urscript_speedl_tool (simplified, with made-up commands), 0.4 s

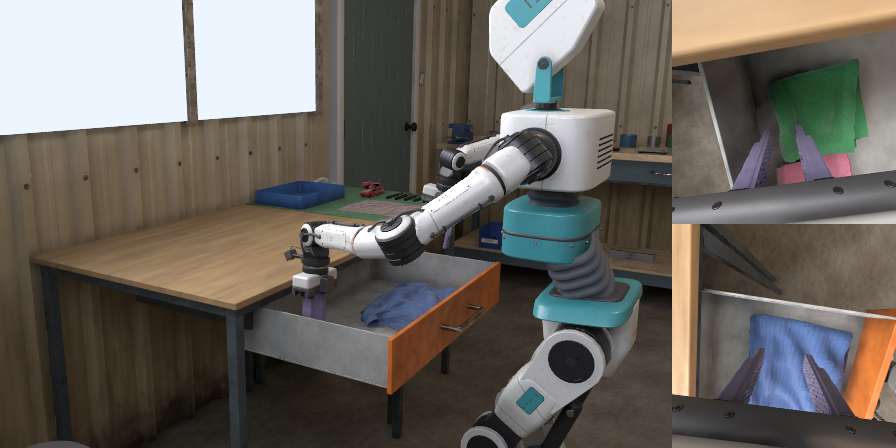R 305 490 1964, -15 98 10, 84 18 -51, 60. L -55 625 1529, -3 100 -4, 53 5 85, 34. Base. Camera 1303, 0 22 98, 100 0 0

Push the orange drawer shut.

right: speedl(in_tool([0.000, 0.000, 0.000, 0.00, 0.00, 0.00]), a=5)
right: rq_move(136)
left: speedl(in_tool([-0.017, 0.008, -0.092, -0.01, 0.03, 0.00]), a=5)
left: rq_move(163)
set_base([0.000, 0.000, 0.000])
